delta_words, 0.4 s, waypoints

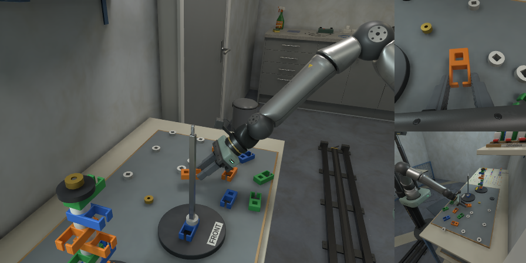R 20 508 708, -73 68 -6, -8 0 100, 31. Base. Camera 566, 1 46 89, 100 -2 0

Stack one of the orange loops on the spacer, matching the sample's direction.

R left 72 up 31 near 40 tipnear 1 ccw 15 tipleft 6 close 31 B500500500
